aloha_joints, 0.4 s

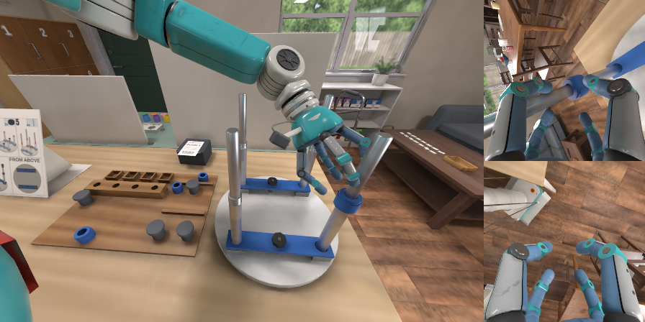R joints 40 105 -23 129 -68 93 -47, 297 -401 1236, 0 0 -100, 1 -100 0, 47, tips 0 -30 123, 29 0 123, 0 30 123, -30 0 123. L joints 72 39 -88 87 134 -41 -32, 419 8 1038, -23 -73 -64, -54 64 -54, 58, tips 0 41 123, 30 0 122, 0 -30 122, -39 0 123. Torso joints 613. Base. Head 32 36. Camera 150 46 1222, 69 43 -59, 53 -85 0
[1.257, 0.687, -1.536, 1.527, 2.345, -0.723, -0.551, 0.46, 0.000, 0.041, 0.123, 0.030, 0.000, 0.122, 0.000, -0.030, 0.122, -0.039, 0.000, 0.123, 0.703, 1.826, -0.403, 2.257, -1.182, 1.622, -0.812, 0.37, 0.000, -0.030, 0.123, 0.029, 0.000, 0.123, 0.000, 0.030, 0.123, -0.030, 0.000, 0.123, 0.613, 0.000, 0.000, 0.000, 0.558, 0.629]

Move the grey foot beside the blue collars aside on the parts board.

[1.368, 0.893, -1.527, 1.658, 2.347, -0.870, -0.563, 0.52, 0.000, 0.040, 0.123, 0.039, 0.000, 0.123, 0.000, -0.040, 0.123, -0.040, 0.000, 0.123, 0.705, 1.824, -0.402, 2.258, -1.183, 1.624, -0.808, 0.37, 0.000, -0.030, 0.124, 0.029, 0.000, 0.123, 0.000, 0.029, 0.123, -0.030, 0.000, 0.123, 0.613, 0.000, 0.000, 0.000, 0.558, 0.629]
